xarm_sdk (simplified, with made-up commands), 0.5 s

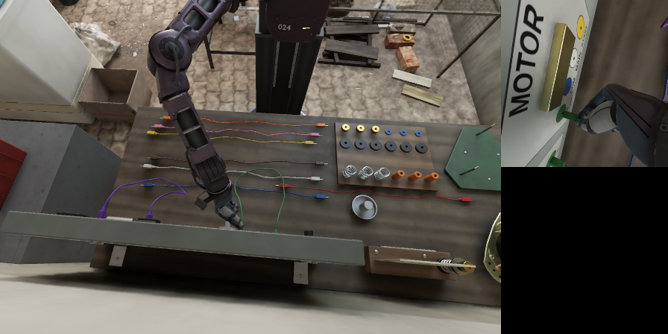R 668 -121 65, 56 71 -42, 0 -50 -86, 0, tips 11 34 104, 13 48 107, 6 37 59, -8 33 53, -17 33 48. Base. Camera 750 -63 739, -36 -6 -93, -9 100 -3
arm.set_servo_cartesian([668.1, -120.7, 64.9, -115.8, -16.4, -30.6])
arm.set_gripper_position(0)
arm.move_thumb(10.6, 33.7, 104.1)
arm.move_index(13.2, 47.5, 106.5)
arm.move_middle(5.7, 36.7, 59.4)
arm.move_ring(-8.0, 33.5, 52.7)
arm.move_little(-17.2, 32.5, 48.1)
base.move(0.0, 0.0, 0.0)

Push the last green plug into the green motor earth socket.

arm.set_servo_cartesian([679.1, -118.2, 67.7, -115.4, -16.7, -30.9])
arm.move_thumb(13.4, 40.8, 102.1)
arm.move_index(15.2, 35.5, 102.5)
arm.move_middle(5.7, 36.7, 55.8)
arm.move_ring(-8.0, 33.5, 51.1)
arm.move_little(-16.7, 32.5, 46.5)
